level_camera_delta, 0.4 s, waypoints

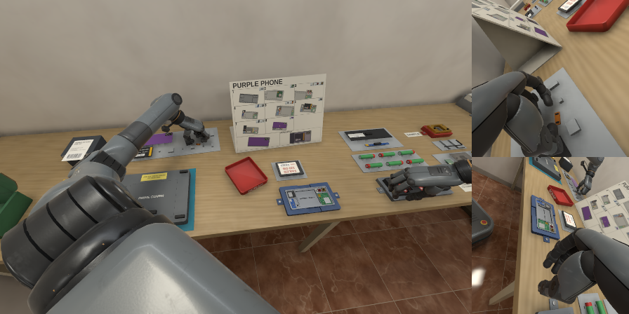R 531 507 278, 1 100 0, -93 1 38, 21, tips 17 28 124, 25 66 125, 6 66 125, -14 66 121. L -180 589 608, 0 100 0, -98 0 -19, 16, tips 18 -24 107, 26 -69 109, 6 -44 75, -13 -40 67. Base. Head 36 49. Camera 606, 0 76 66, 100 0 0

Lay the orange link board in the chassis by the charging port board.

R500500500t500501500i500500500r500500500 L500517499t500500500i500500500m500500499r500500499 B500500500 E500500
